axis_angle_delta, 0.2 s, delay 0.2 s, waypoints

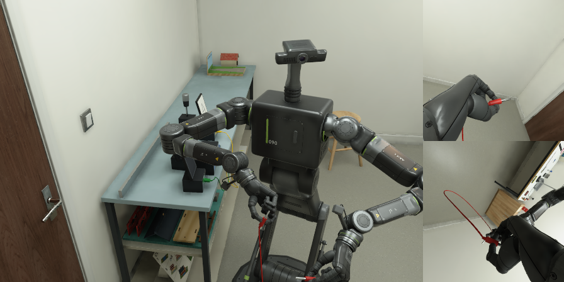R 466 97 304, 82 47 -32, -57 66 -49, 1, tips 19 35 106, 19 56 108, 7 46 61, -10 44 54, -22 42 50. L 548 275 239, 54 -66 -52, -80 -60 -7, 0, tips 13 -37 124, 16 -58 126, 7 -45 63, -10 -43 56, -22 -42 50. Base. Camera 1290 435 1078, -75 -47 -47, -51 86 -5

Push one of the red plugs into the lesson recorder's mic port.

right position: -0.2 0.3 0.0; rotation: 0.70 -0.72 0.05 0.3; gripper: 0.0; thumb: 0.1 1.0 -0.5; index: 0.2 -1.0 -0.6; middle: 0.0 0.0 0.1; ring: 0.0 0.0 0.1; little: 0.1 0.0 0.1
left position: 0.0 0.0 0.0; rotation: -0.99 -0.06 0.09 0.7; thumb: 0.5 -2.7 -1.2; index: 0.6 2.9 -1.5; middle: 0.0 0.0 0.0; ring: 0.0 0.0 0.0; little: 0.1 0.1 0.0
base: -0.1 0.0 0.0
